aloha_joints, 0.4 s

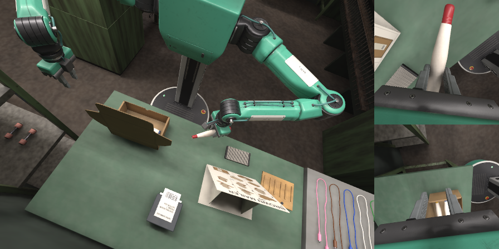R joints 107 64 -102 110 -83 91 -48, 534 -354 283, 1 -1 -100, -100 -6 0, 38. L joints 81 64 -95 131 77 -82 15, 421 268 134, 0 0 -100, -80 -60 0, 28. Torso joints 651. Base. Camera 812 154 864, -46 -3 -89, -36 92 15
[1.407, 1.112, -1.665, 2.284, 1.348, -1.436, 0.268, 0.26, 1.870, 1.119, -1.776, 1.923, -1.441, 1.591, -0.837, 0.34, 0.651, 0.000, 0.000, 0.000]

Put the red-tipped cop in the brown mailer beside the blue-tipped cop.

[1.421, 0.761, -1.674, 2.205, 1.353, -1.465, 0.335, 0.24, 1.870, 1.120, -1.776, 1.925, -1.441, 1.590, -0.836, 0.34, 0.651, 0.000, 0.000, 0.000]
